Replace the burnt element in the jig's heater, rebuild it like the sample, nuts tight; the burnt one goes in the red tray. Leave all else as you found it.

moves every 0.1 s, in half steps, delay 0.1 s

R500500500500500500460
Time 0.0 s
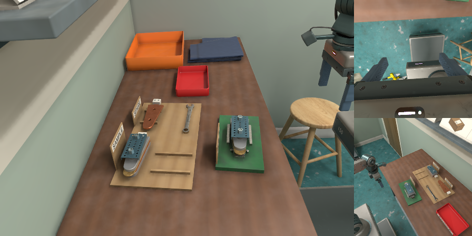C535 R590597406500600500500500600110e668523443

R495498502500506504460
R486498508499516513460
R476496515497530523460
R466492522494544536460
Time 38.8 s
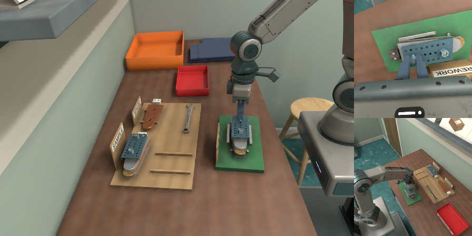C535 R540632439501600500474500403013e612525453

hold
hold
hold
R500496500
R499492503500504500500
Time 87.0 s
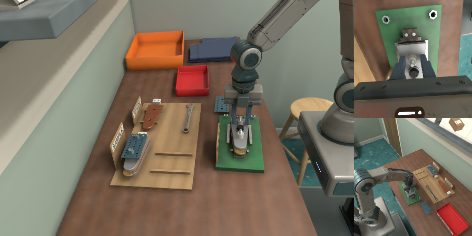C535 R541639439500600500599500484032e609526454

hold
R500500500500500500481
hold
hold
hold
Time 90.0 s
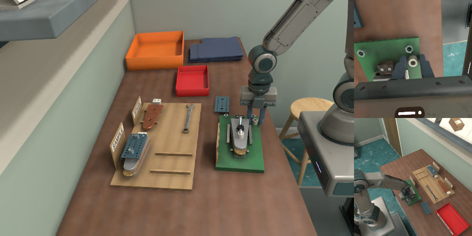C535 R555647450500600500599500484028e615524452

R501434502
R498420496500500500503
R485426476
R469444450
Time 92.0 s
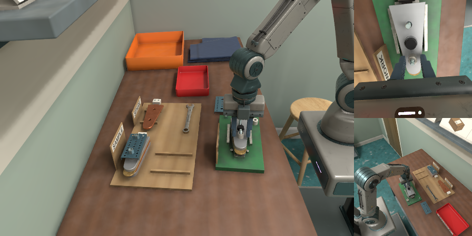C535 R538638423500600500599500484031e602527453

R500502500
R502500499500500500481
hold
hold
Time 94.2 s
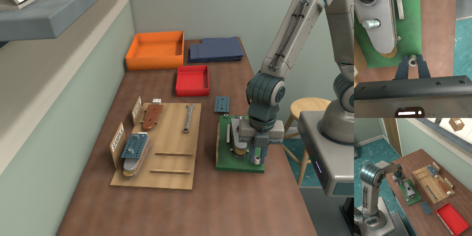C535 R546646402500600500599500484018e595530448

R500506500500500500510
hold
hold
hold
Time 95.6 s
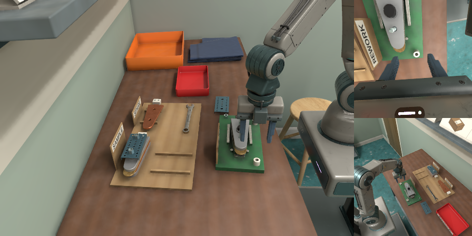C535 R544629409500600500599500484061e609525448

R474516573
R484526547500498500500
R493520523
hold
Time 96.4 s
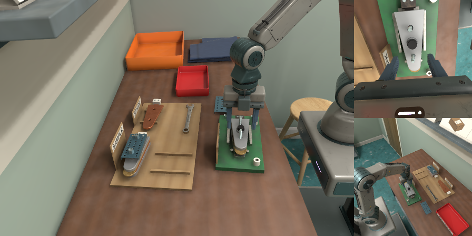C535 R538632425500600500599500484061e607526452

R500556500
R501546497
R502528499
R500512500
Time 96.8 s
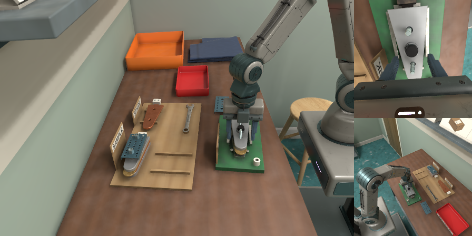C535 R538643424500600500599500485061e600528455

R500502500
hold
R500500500500500500478
hold
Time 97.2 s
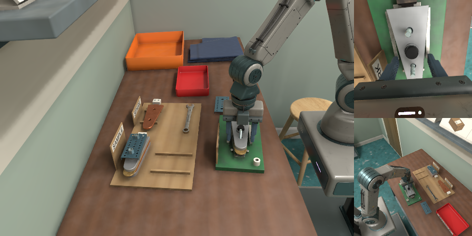C535 R538643424500600500599500485061e599529455

hold
hold
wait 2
R501474502
R501448502
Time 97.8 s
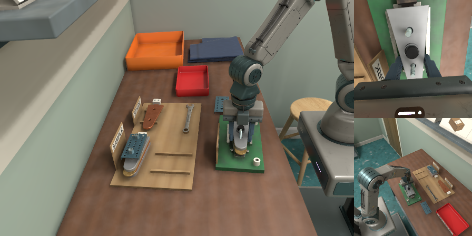C535 R538643424500600500599500485045e599529455

R502428499
R499424494
R495442460
R490466424
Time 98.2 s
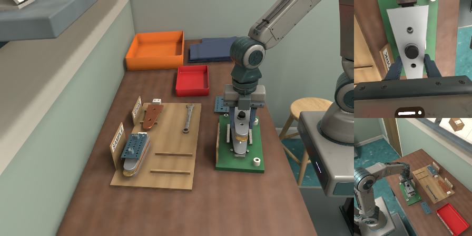C535 R538629423500600499599500484045e608526452

R483488400
R483496394e434520495
R484498393
R484498393
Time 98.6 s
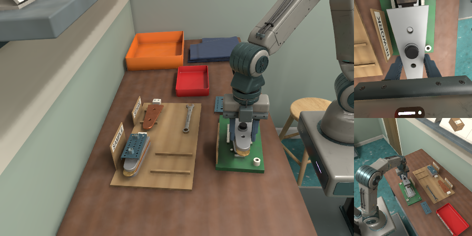C535 R535627402500600500599500485045e599528450

R485498390
R486500392
R485508395e435538453
R488522405500502500500
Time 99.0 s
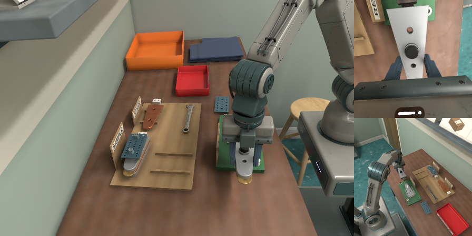C535 R531627379500600500599500485045e586534443

R492556438
R497584475
R499592498
R501580502e467530486
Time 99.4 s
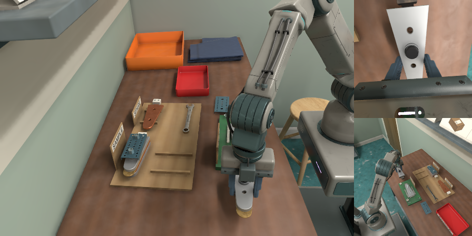C535 R530641368500600500599500484045e574542434

R501556502e477522488
R501532502e492510486
R501512502e502500486
R501516502500500500513e504500489
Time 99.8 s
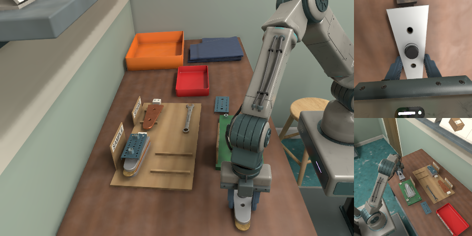C535 R530650368500600500599500484045e570547432

hold
hold
R501506502500500500500
hold
hold
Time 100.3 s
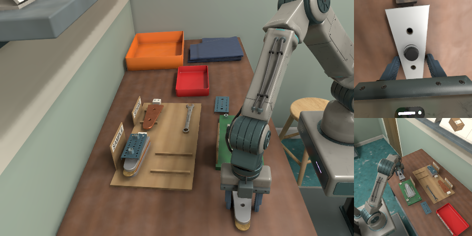C535 R530652368500600500599500484058e570546430

R501476502
R501446502
R498414501
R498404505500500500505
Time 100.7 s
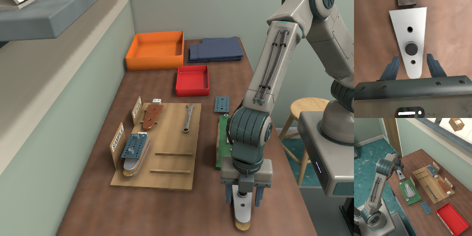C535 R530644368500600500599500484058e573544431

R485412524
R469432549e516482535
R452464572e501492541
R442488585e495498542
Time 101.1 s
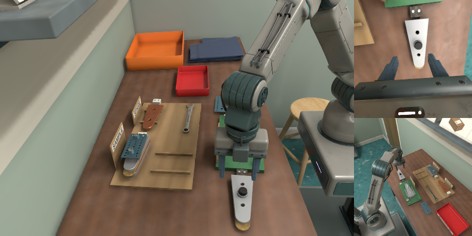C535 R525628375500600500599500484063e579539436

R438498592e491504539
R437500594e489506538
R439502593e486508537
R439502593e484510538
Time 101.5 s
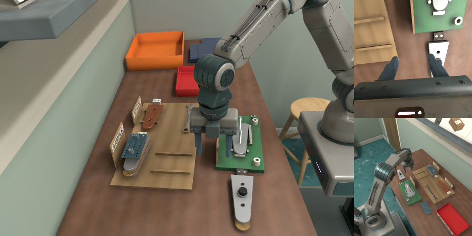C535 R512627394500600500599500484063e578539445

R438500592e482514537
R439500593e479516536
R439500593e479518536
R439500593e476522535
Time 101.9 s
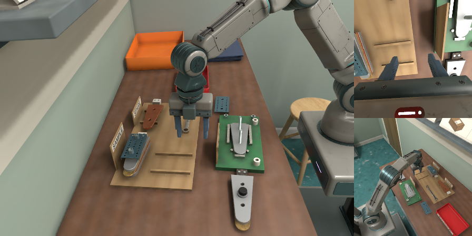C535 R499627414500600500599499484063e574542453

R438500592e474526534
R440502591e471530533
R438502592e468534532
R438500592e468538532
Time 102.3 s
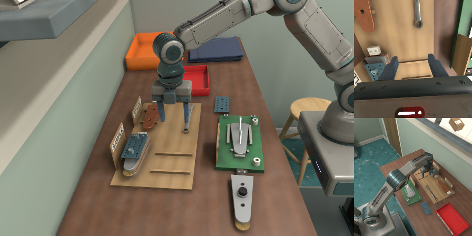C535 R486627434501600499599499484063e568547461

R440500591e465542529
R441502593e464548527
R438502592e461554524
R441506588503500501500e457560522
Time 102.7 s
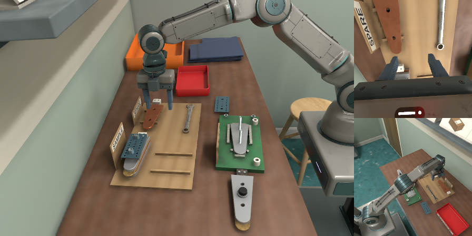C535 R473627453501600499599499484063e561557467

R454520569e465554516
R470530546
R486522522
hold
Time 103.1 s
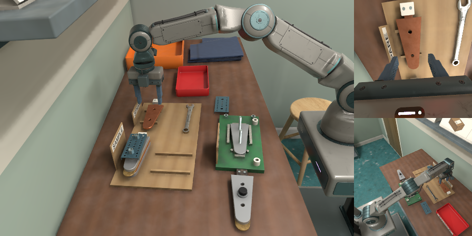C535 R465631467500600500599500484063e553568471

hold
hold
R500530504500500500497
R500560509
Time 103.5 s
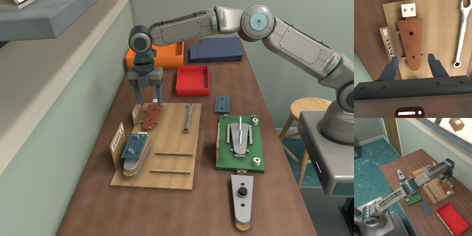C535 R465632467500600500599500484063e552569471

R501572508
R501560502
R500536500
R500514500
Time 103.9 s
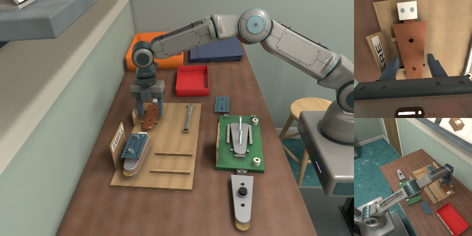C535 R465646468500600500599500484060e551572473

hold
R500500500
R500500500500500500485
hold
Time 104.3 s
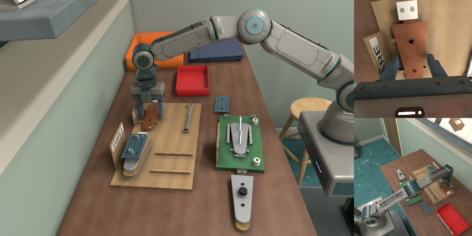C535 R465647468500600500599500484055e551572473

hold
hold
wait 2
R500480500
R500458500
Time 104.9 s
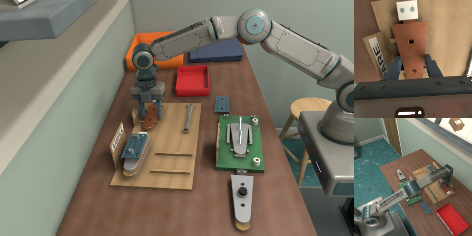C535 R465647468500600500599500484049e551572473

R500426500
R505410498
R534424483e536450501
R566452466
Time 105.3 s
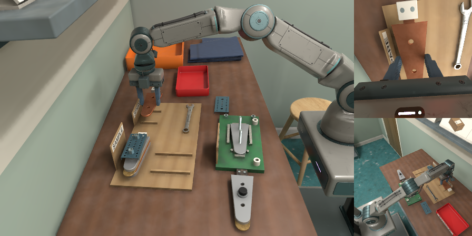C535 R466631467500600500599500484049e553568471

R587476459
R593490453
R594498451
R596498450
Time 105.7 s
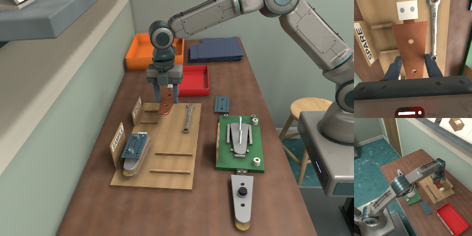C535 R484627458500600501599500484049e567551471

R595498453e570444486
R595498453
R595498453
R596498450
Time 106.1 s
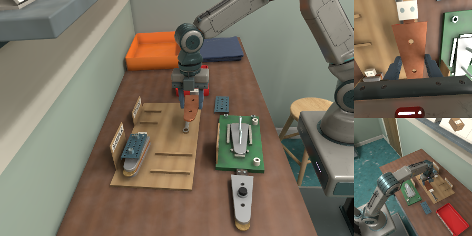C535 R504627448500600501599500484049e582539467

R594498451
R595498453
R594498451500498500500
R591502454
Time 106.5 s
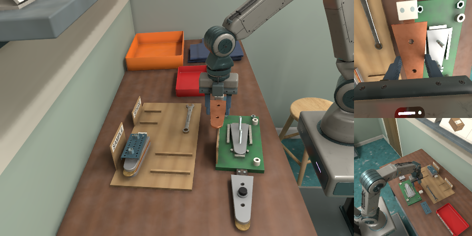C535 R525627437500600501599500484049e598529459

R573510463
R550518475499500498500
R525514487
hold
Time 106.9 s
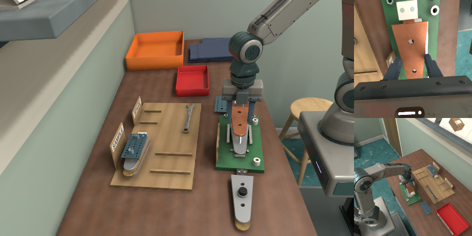C535 R538630430500600500599500484049e610525452

hold
hold
R500504500
R502508499500502500500
R502514499
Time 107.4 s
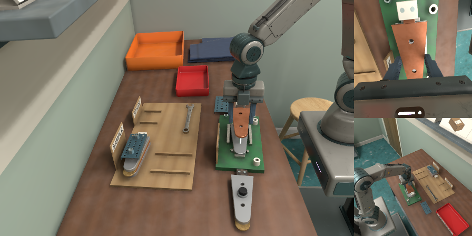C535 R539631430500600500599500484049e610525452

R500514500
hold
R500502500
hold
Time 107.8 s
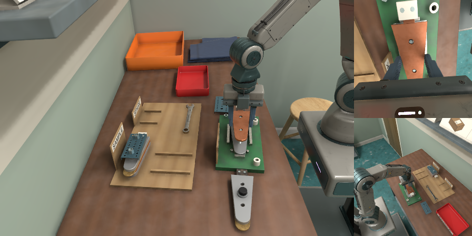C535 R539633430500600500599500484049e608526452

hold
R500522500e482506515
R500546500
R498554501
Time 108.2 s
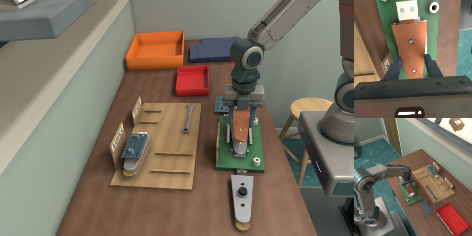C535 R539635429500600500599500484049e607526453

R500546500
R502528499
R500512500500500500511
hold
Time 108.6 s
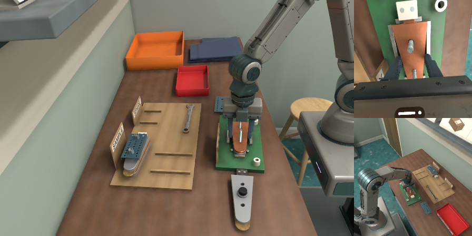C535 R539645430500600500599500484049e600529456

hold
hold
hold
hold
R500476500
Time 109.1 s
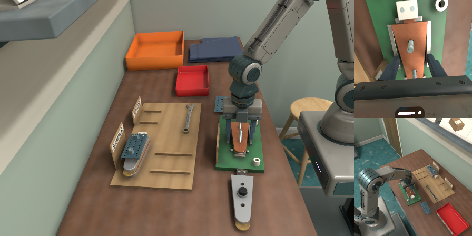C535 R539645429500600500599500484060e599529457

R500452500
R502434499
R500432496
R496442467
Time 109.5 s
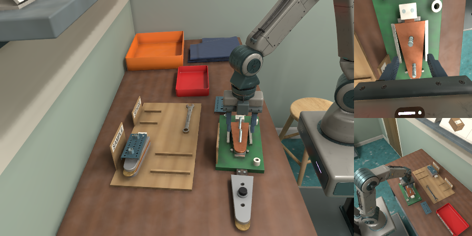C535 R539636429500600500599500484060e606527454

R489460432
R487480407
R487494398
R485500395e437518496
